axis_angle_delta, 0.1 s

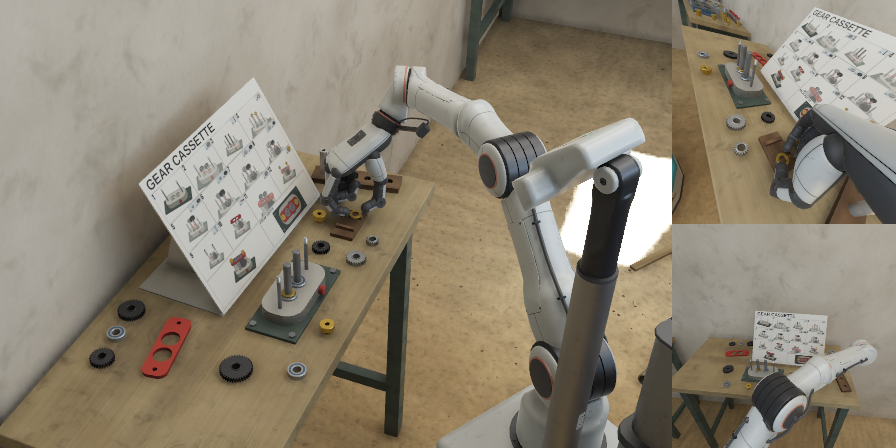R 669 11 18, -20 10 -97, 30 95 3, 10, tips 24 44 155, 25 89 156, 9 62 105, -14 57 94, -30 56 84. Base. Camera -624 947 1246, 65 -44 -62, -57 -82 -1

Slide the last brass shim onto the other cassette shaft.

position: 0.0 0.0 -0.3; rotation: 0.77 0.53 0.35 0.1; gripper: 0.6; thumb: 0.0 0.2 0.0; index: 0.0 -0.5 0.0; middle: 0.0 0.0 0.0; ring: 0.0 0.0 0.0; little: 0.0 0.0 0.0
base: 0.0 0.0 0.0
